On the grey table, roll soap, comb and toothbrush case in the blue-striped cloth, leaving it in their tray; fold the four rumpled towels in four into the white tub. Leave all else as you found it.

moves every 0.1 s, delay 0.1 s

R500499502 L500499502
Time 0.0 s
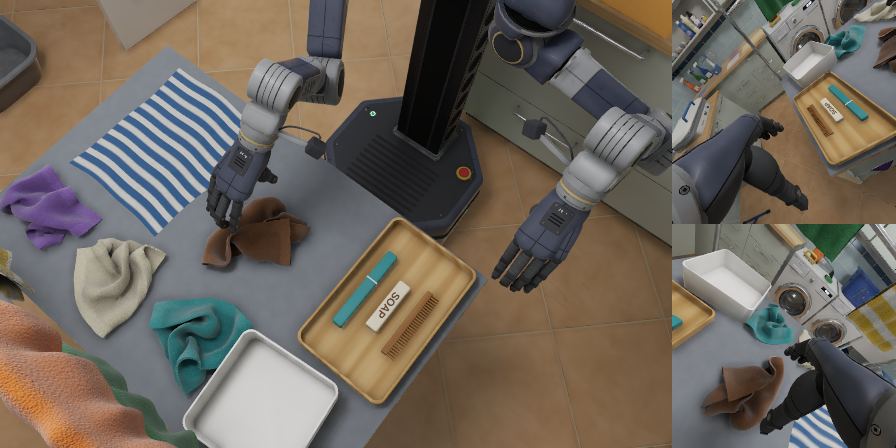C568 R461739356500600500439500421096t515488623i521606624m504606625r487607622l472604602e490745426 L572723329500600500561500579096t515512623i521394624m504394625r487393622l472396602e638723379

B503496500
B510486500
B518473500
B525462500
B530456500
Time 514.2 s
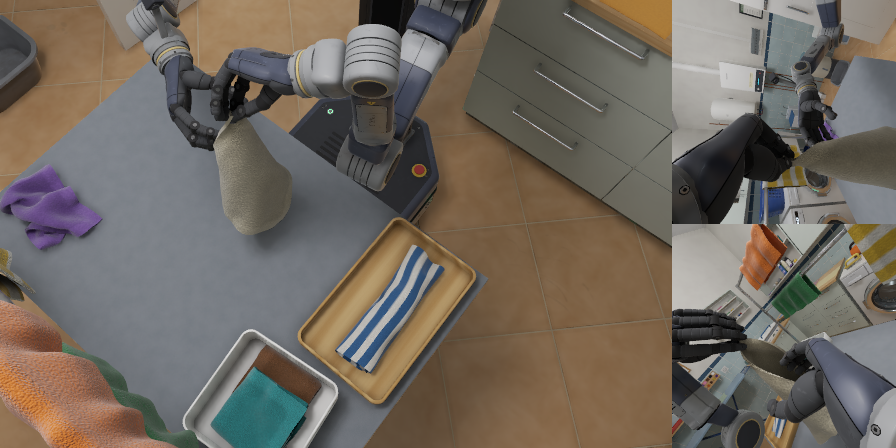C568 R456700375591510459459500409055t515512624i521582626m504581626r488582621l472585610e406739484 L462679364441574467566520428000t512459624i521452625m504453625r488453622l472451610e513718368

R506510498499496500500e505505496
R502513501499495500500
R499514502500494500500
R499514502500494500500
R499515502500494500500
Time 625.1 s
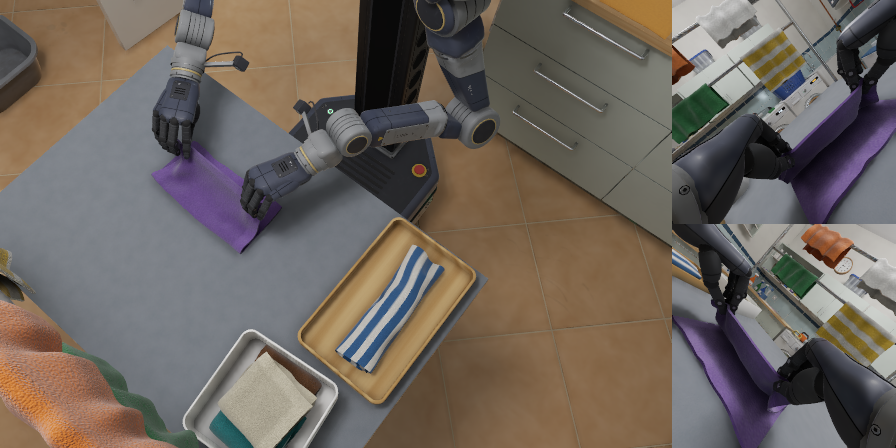C568 R421760393483582445494444418000t517540625i522552626m502547625r487547621l472548609e422749519 L456759364452582470572557539000t516460625i521447626m502452626r487453622l472451609e568762413

R505506506499498503500 L506507507497502501500
R506507506498498503500 L508509508497502501500
R505508506498498503500 L507510508497502501500
R504508506 L506510507498501501500
R504507505499500501500 L505510506
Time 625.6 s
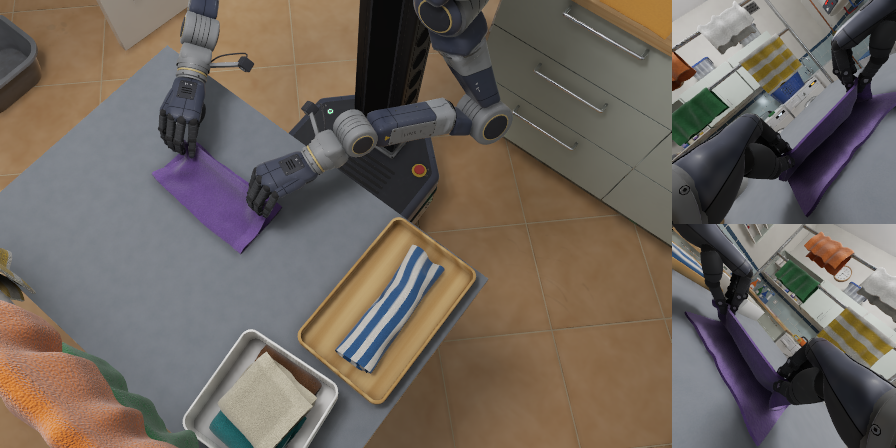C568 R423763395481580442499441419000t517540625i522552626m502547625r487547621l472548609e425750523 L459763367449580468573560534000t516460625i521447626m502452626r487453622l472451609e575760415

R503504503 L503506504499500500500
hold
hold
hold
hold
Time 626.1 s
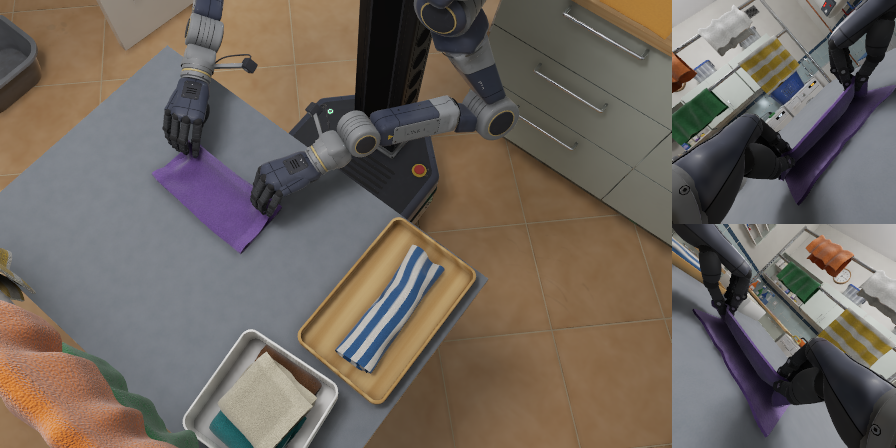C568 R424765397481579442500441420000t517540625i522552626m502547625r487547621l472548609e428750524 L460765369449579467572561533000t516460625i521447626m502452626r487453622l472451609e578759417

R500499500l500501500 L500499500t503462480e501498496
R500498499t501524489i497487495m502498497r500506501l498506501 Lt502474488i499511495m502503497r500494501l499494501e501498493
R501498498t499500497i499505499m501513500r500513501l498516501 L499498500t499499497i500495499m501488500r499484501l498486501
R501498498t498483499i499519499m500520500r499522501l500522501 L499498500t498517500i499484500m501481501r500477500l500479500e500499494
R501497498t498479500i500519498m501522501r500516500l501516500 L499497500t498521500i499483500m501479501r500483500
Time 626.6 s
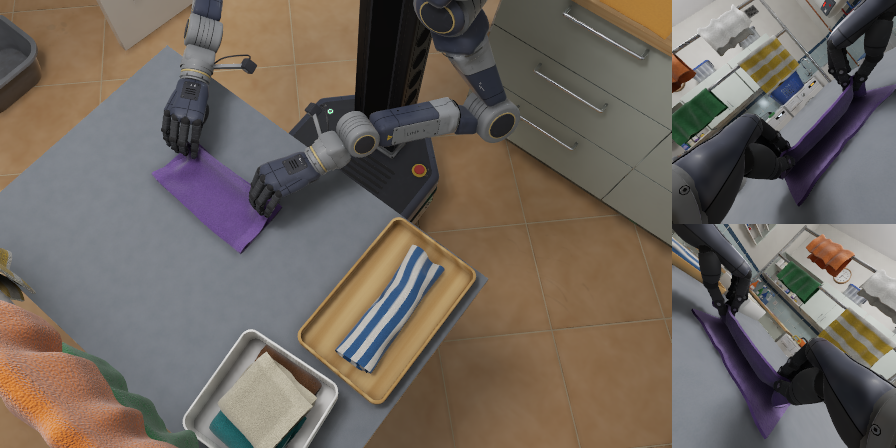C568 R424764396481579442500441419000t517540624i521555627m503550625r487553622l470555610e427751524 L460765369449579467573560533000t517459624i522444627m503449625r487446622l471445610e578759415

R501498499t499481501i500516499m501515500r501508499l501508499 L499498500i499485499m501484500r501492499
R501498499t500493501i500506500r501506499l501505499 L499498500t500507500i500494499m501493499r501496499l501494499
R500498499m500502500l501504499 L499498500i500499499
R500498498t500501500i500499500 L499498500
R501498498i500499500 L499498500t500499500r500499500
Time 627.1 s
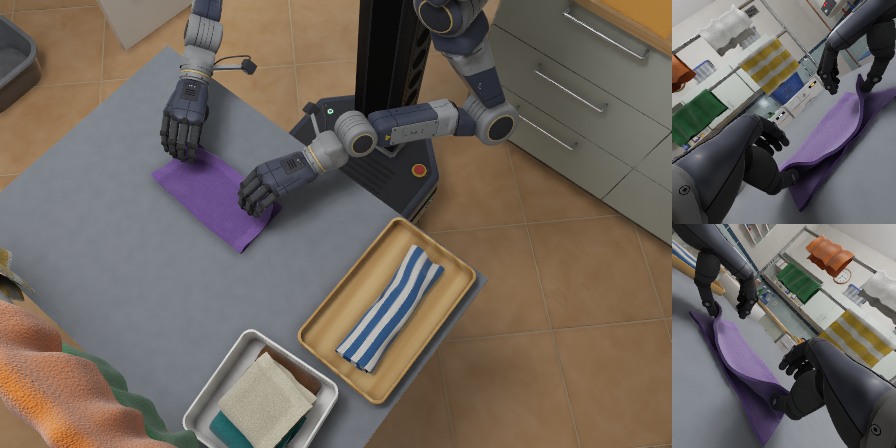C568 R424763395481579442500441420038t515520624i521573625m504573625r488572621l472574609e427751522 L459764368449579467572560533037t515479625i521427625m504427625r488428621l472426609e577759413

Rt500501500
hold
hold
R499499506 L505499501
R498499511 L509500501
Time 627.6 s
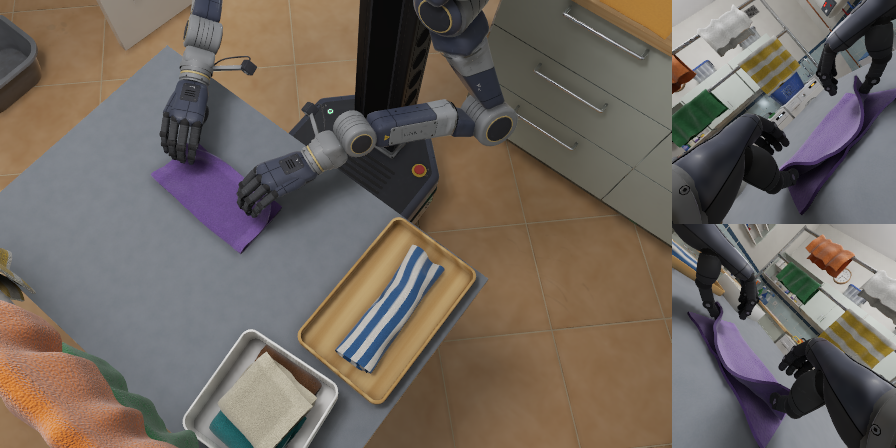C568 R424763394481579442500441420037t515521624i521572625m504573626r488573621l472575609e427751522 L458764368449579467572560533036t515479625i521428625m504427625r488427621l472425609e576759413

R498499513 L512500501
R498499513 L512499502e515491496
R497500513 L512499502e516490495
R498500512 L512500501e515490496
R497499512 L512499501501500500500e514490495
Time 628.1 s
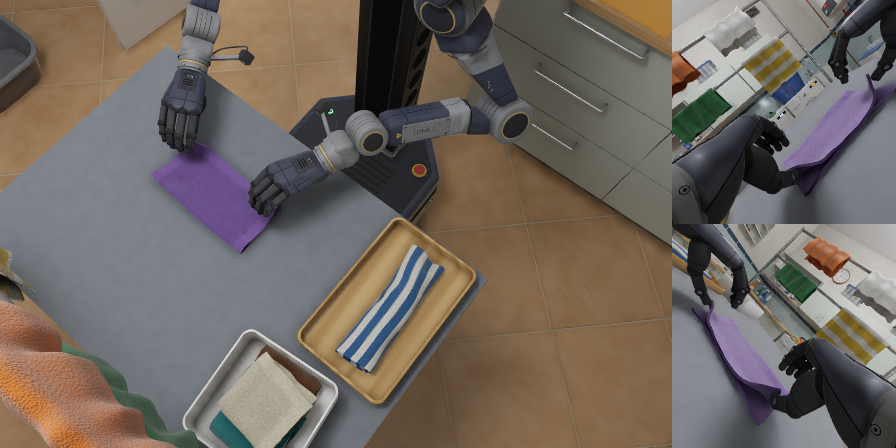C568 R422763401481579442500441420036t515521624i521572625m504573626r488573621l472575609e426747529 L464764368449579467572561533036t515479625i521428625m504427625r488427621l472425609e583755412

R496497512501501498500 L513497500502499500500e514489492
R494493510503504496500 L513494496505498499500e513486484
R492490507505506494500 L514491491508498498500e511484479
R490488505506506493500 L514489488509497497500e509483478
R489487504506507492500 L513488488509496497500e508482478
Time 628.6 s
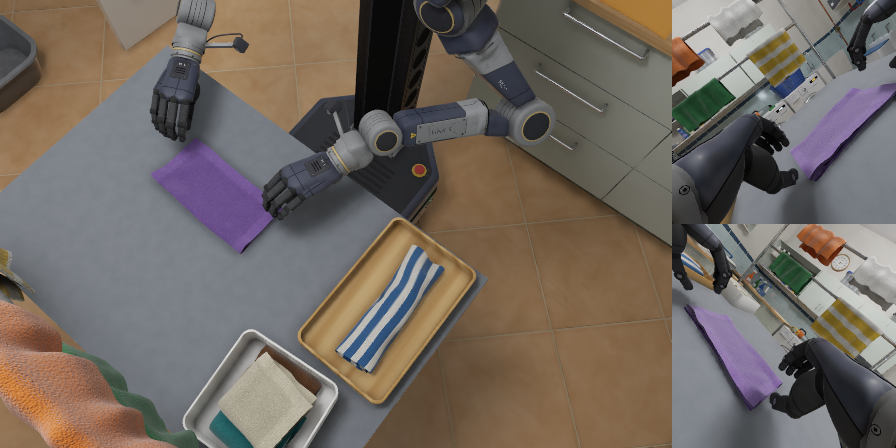C568 R419760406483583447491445417036t515521624i521572625m504573626r488573621l472575609e425743532 L472761366451583473572556541036t515479625i521428625m504427625r488427621l472425609e591748406

R489487504506507492500 L512487489510496497500e507481478
R490488504506507493500 L511488490509497498500e506483481
R495492503 L507492494505498499500e504489489
R499497501501501499500
R500499501
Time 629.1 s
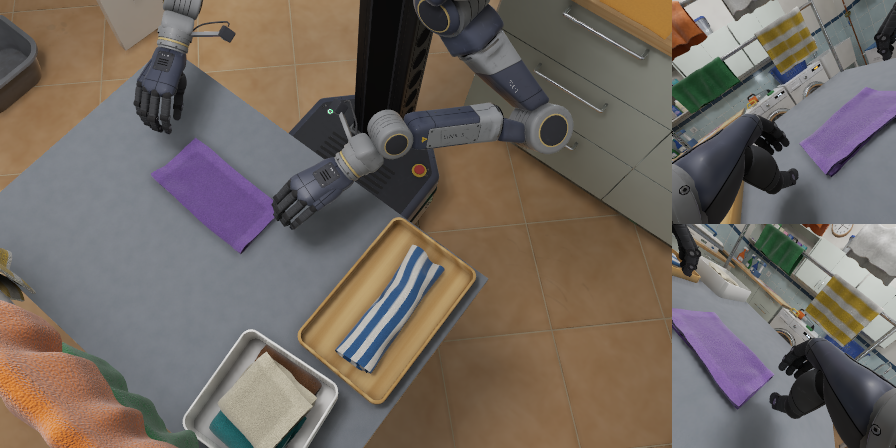C568 R415755408488589457476455414036t515521624i521572625m504573626r488573621l472575609e418741529 L477756361456588482572546552036t515479625i521428625m504427625r488427621l472425609e594739396

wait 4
R500500500 L500500501
hold
hold
hold
R505500490502502498500t500503500m500499500r500499500l500499500 L502497495505500499500t500508500i500492500m500492500r500492500l501494500
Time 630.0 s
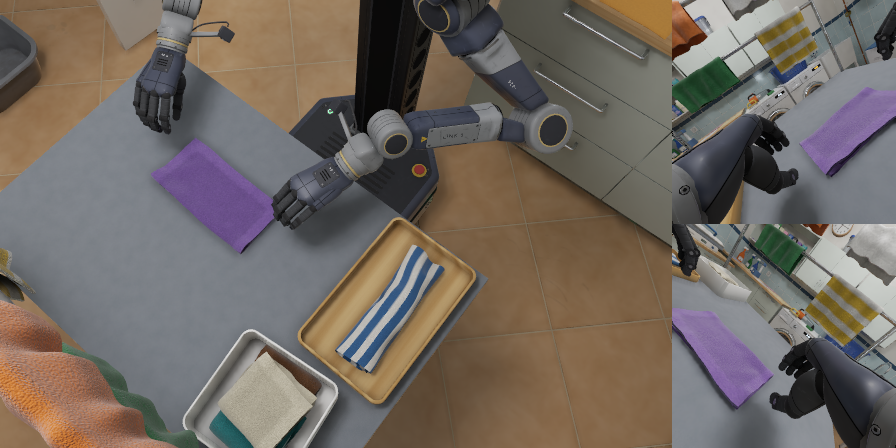C568 R414755408488589457476455414036t515521624i521572625m504573626r488573621l472575609e418740528 L476756361456588482572547552036t515479625i521428625m504427625r488427621l472425609e594739396

R509500479505505495500t501507499i500497500m500497499 L504494490511499498500t500510500i500491500m500491500r500490500l500491500
R512501472507507493500t500502500i500499500m500499500 L504492486514499498500l500492500
R513501469508508493500t500498500e484507443 L505491485515499498500i500497500
R514501468508508493500 L505489485516499498500
R513500468508507493500 L505489485517499498500
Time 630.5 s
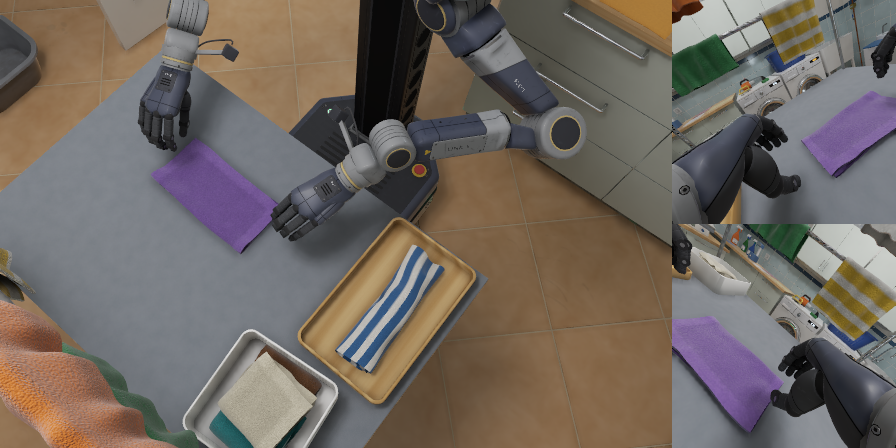C568 R419756397493594467465466413032t515525624i521571625m504571625r488572621l472574609e413746508 L478754356459591499572533560054t515488625i521419625m504418625r488418621l472416609e595728385

R514500468508507493500 L505489486517499498500
R514500468508508493500 L505490486516499498500
R515501468508507493500e496484448 L504491485516500500500
R515502469507506493500e499483453 L503492485516500502500
R514503472507506494500e503485458 L502494487516500504500
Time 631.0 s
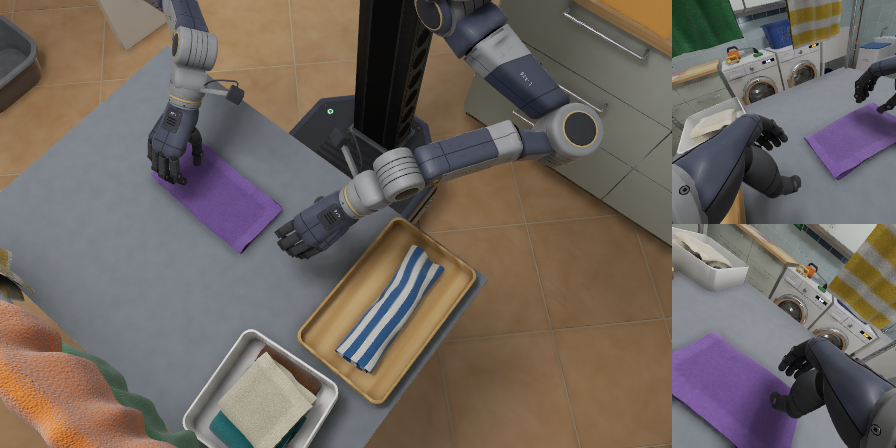C568 R427757379503598483449487415034t515522624i521571625m504571626r488572621l472574609e408740477 L481748349462588527572511568055t515488625i521419625m504418625r488418621l472416609e594714376

R514504475507505495500e506487462 L501496488515500506500
R514505477506503496500e508488467 L501498489514500508500
R513505479506502497500 L500499490514500510500
R512505482505502498500 L499500491513500511500
R512506483505502498500 L499501491512500511500e490520504
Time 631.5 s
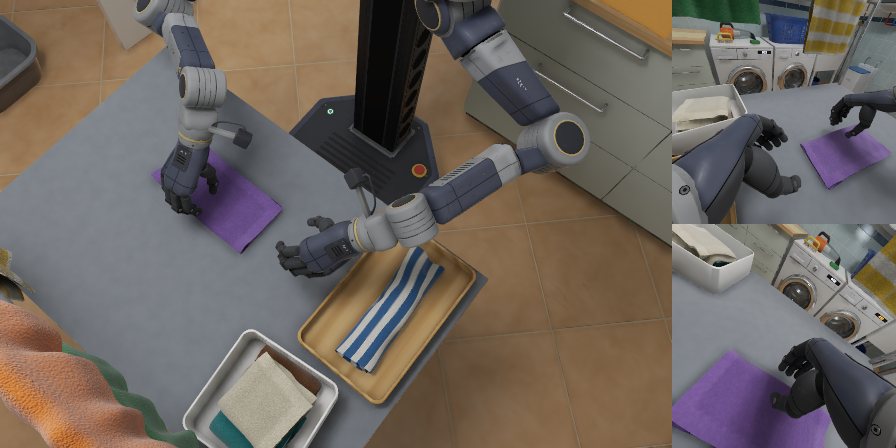C568 R435760365511599496442503419034t515522624i521571625m504571626r488572621l472574609e412733457 L481746342451572550572500569055t515488625i521419625m504418625r488418621l472416609e591722376

R512506483505501498500 L498502491511500511500e489518503
R512505483505501498500 L498502491512499512500e487519503
R512506483505502498500 L498502491512500512500
R512506483505502498500 L498502492511500511500
R512506484505501497500 L498502492511500511500
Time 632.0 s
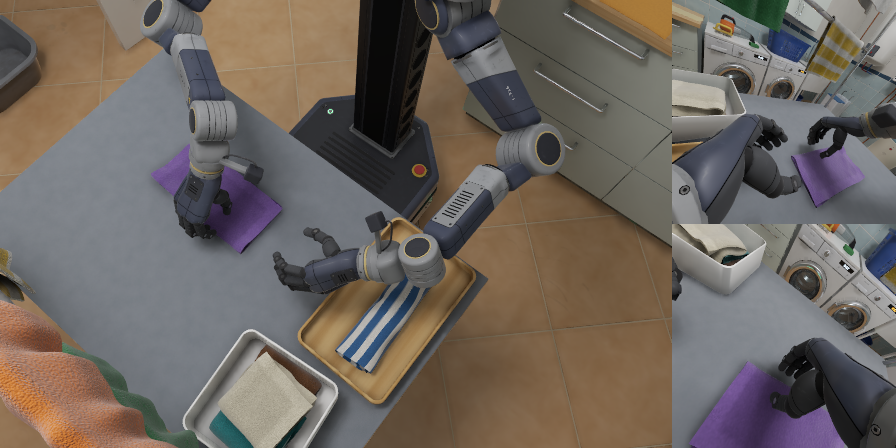C568 R441763356515599506440514421034t515522624i521571625m504571626r488572621l472574609e419728444 L480746337438546564572500569055t515488625i521419625m504418625r488418621l472416609e584732378

R510504486504501498500 L498501493510500510500
R506502492502501499500 L499500497506500506500
hold
L499499502
hold
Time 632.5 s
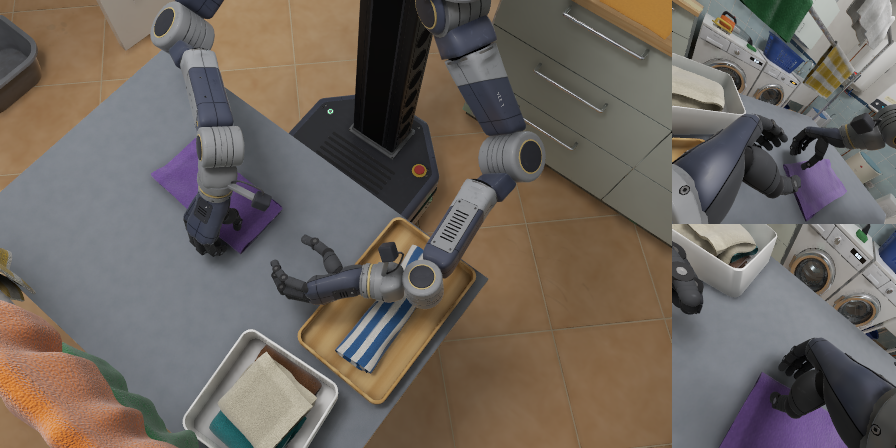C568 R446766349518598512439521424034t515522624i521571625m504571626r488572621l472574609e425724437 L479746334433528569572501570055t515488625i521419625m504418625r488418621l472416609e579738379

hold
hold
hold
R499500502
hold
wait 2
